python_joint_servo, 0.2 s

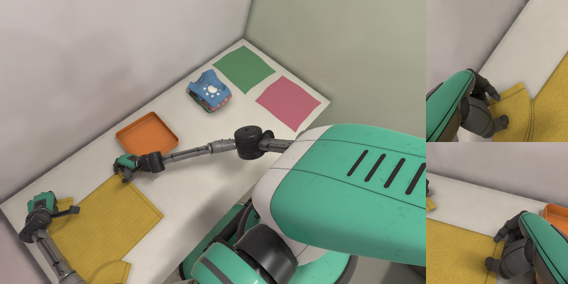R joints 56 -5 -77 52 18 -37 85, 567 195 16, 4 50 -87, 100 -1 4, 17, tips 15 25 124, 15 69 125, 6 44 74, -10 41 66, -21 40 59. L joints 53 48 -54 50 85 -36 -35, 627 432 18, 8 8 -99, -94 34 -5, 17, tips 15 -25 124, 15 -69 125, 6 -44 75, -10 -40 66, -21 -39 60. Torso joints 277. Base. Camera 134 247 992, 26 -39 -88, -71 -69 10
right.servo_j([0.977, -0.083, -1.345, 0.913, 0.316, -0.645, 1.486])
right.gripper.move(0.017)
right.move_thumb(0.015, 0.025, 0.124)
right.move_index(0.015, 0.069, 0.125)
right.move_middle(0.006, 0.044, 0.074)
right.move_ring(-0.010, 0.041, 0.066)
right.move_little(-0.021, 0.040, 0.059)
left.servo_j([0.926, 0.831, -0.950, 0.874, 1.479, -0.635, -0.616])
left.gripper.move(0.017)
left.move_thumb(0.015, -0.025, 0.124)
left.move_index(0.015, -0.069, 0.125)
left.move_middle(0.006, -0.044, 0.075)
left.move_ring(-0.010, -0.040, 0.066)
left.move_little(-0.021, -0.039, 0.060)
torso.move(0.277)
base.move(0.000, 0.000, 0.000)

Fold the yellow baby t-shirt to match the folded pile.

right.servo_j([0.976, -0.098, -1.345, 0.886, 0.315, -0.633, 1.484])
right.gripper.move(0.016)
left.servo_j([0.926, 0.820, -0.946, 0.855, 1.487, -0.633, -0.634])
left.move_thumb(0.015, -0.024, 0.124)
left.move_index(0.015, -0.068, 0.125)
left.move_little(-0.021, -0.039, 0.059)
